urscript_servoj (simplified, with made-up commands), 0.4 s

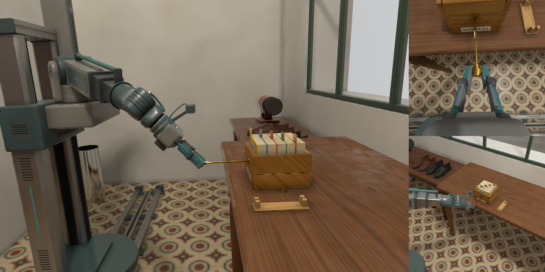R joints 50 79 43 58 -141 55 -66, 559 -420 844, 68 0 -74, 0 -100 0, 19. Torso joints 630. Camera 595 -1184 1090, -2 97 -22, 100 1 -5
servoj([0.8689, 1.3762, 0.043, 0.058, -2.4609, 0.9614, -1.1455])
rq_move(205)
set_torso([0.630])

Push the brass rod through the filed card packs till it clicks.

servoj([0.7951, 1.3886, 0.062, 0.076, -2.4919, 0.9254, -1.0666])
rq_move(255)
